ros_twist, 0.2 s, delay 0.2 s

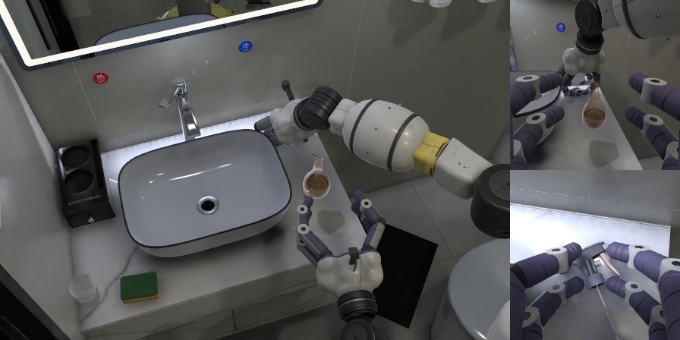R 1133 -77 743, 55 12 -82, 15 -99 -5, 36, tips 29 -31 235, 29 31 234, -29 30 234, -29 -31 234. L 747 -70 883, 97 -23 0, -23 -97 0, 100, tips 29 63 235, 29 -63 234, -29 -63 235, -29 63 235. Camera 144 326 2032, 55 -18 -81, -34 -94 -3

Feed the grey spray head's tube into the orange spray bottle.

right_twist: {linear: {x: 0.000, y: 0.000, z: 0.000}, angular: {x: 0.00, y: 0.00, z: 0.00}}
right_gripper: {position: 0.036}
right_thumb: {thumb_x: 0.000, thumb_y: 0.000, thumb_z: 0.000}
right_index: {index_x: 0.000, index_y: 0.000, index_z: 0.000}
right_middle: {middle_x: 0.000, middle_y: 0.000, middle_z: 0.000}
right_ring: {ring_x: 0.000, ring_y: 0.000, ring_z: 0.000}
left_twist: {linear: {x: 0.000, y: 0.000, z: 0.000}, angular: {x: 0.00, y: 0.00, z: 0.00}}
left_gripper: {position: 0.100}
left_thumb: {thumb_x: 0.000, thumb_y: 0.000, thumb_z: 0.000}
left_index: {index_x: 0.000, index_y: 0.000, index_z: 0.000}
left_middle: {middle_x: 0.000, middle_y: 0.000, middle_z: 0.000}
left_ring: {ring_x: 0.000, ring_y: 0.000, ring_z: 0.000}
